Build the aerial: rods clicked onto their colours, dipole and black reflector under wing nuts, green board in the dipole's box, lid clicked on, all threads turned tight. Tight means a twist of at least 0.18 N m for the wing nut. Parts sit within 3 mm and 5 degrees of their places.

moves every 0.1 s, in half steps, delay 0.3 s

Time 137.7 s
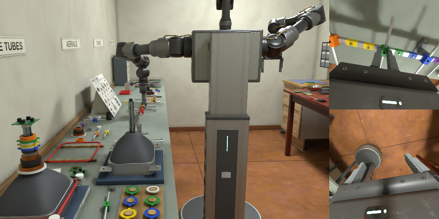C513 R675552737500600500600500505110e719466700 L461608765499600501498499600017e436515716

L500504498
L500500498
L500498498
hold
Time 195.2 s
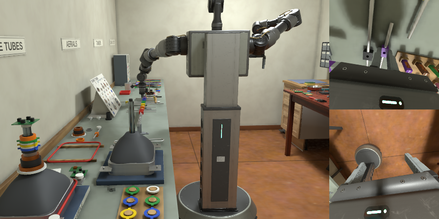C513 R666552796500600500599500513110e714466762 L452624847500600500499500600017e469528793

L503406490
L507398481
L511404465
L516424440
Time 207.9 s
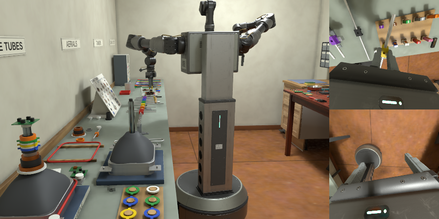C513 R645552861500600500595500531110e698465836 L469594863500600500538500593017e441501815

B477500517
B465499524
R497494490 B454499531
L499494492 B445499538
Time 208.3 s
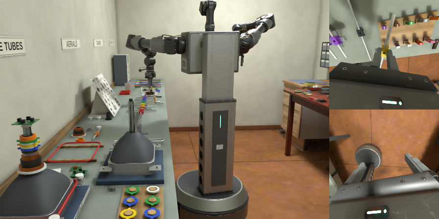C513 R644553860500600500595500533110e697466836 L467594859500600500536500593017e440501812

B438498544
R502500498 B434498550
B432497552
B432497552
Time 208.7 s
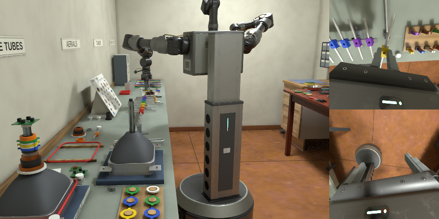C513 R636552847500600500591500542110e693465829 L461594828500600500526500597017e439501782

L500500500 B434497551
B438498547
B445498542
B454498536
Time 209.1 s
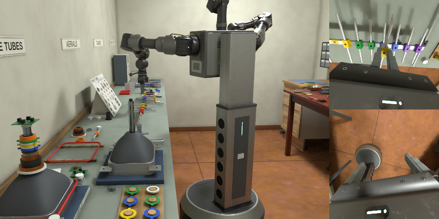C513 R628552827500600500584500555110e686465819 L458594782500600500511500599017e443501734

B464499528
B476500517
R501502506 L501502508 B489500507
hold
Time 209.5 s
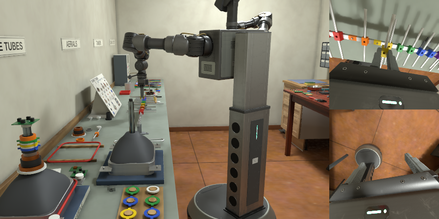C513 R624552811500600501577500564110e682465809 L460593746499600501500499600017e451501695

hold
hold
hold
hold
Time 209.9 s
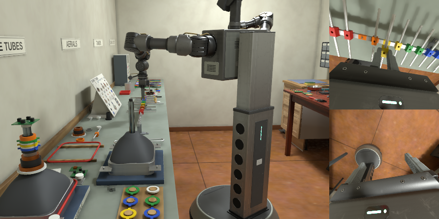C513 R625552808500600500576500566110e683465806 L462594741499600500498500600017e454501686

hold
hold
R500502502
hold
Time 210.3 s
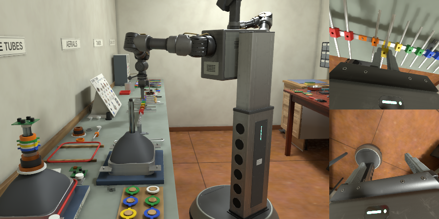C513 R624552808500600500575500566110e682466806 L461594741500600500498500600017e454501685

hold
L499512504
L500528512
L500538514
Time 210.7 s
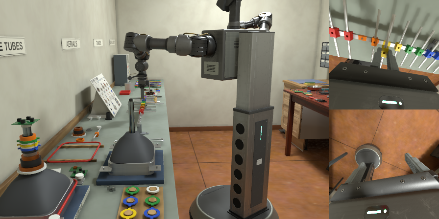C513 R624553808500600500575500566110e682466806 L461594741500600500498500600017e454501685

L499536510500502500500
L499528504
L500518500
L500508498
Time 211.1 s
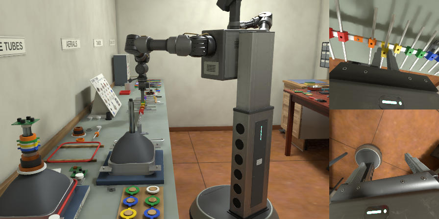C513 R624552808500600500575500566110e682466806 L461598743500600500498500600017e455504688

hold
L500502500
hold
hold
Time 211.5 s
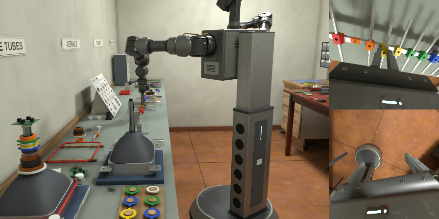C513 R624552808500600500575500566110e682466806 L461603743500600500499500600017e455506689

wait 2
L500504500
L500510500
L500518500
L500520500
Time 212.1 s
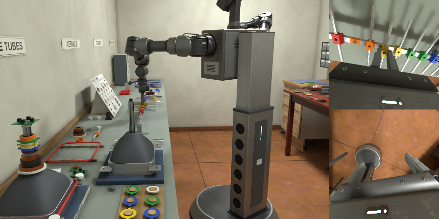C513 R624552808500600500575500566110e682466806 L461603743500600500499500600017e455506689

L500520500
L500516500
L500516500
L500516500
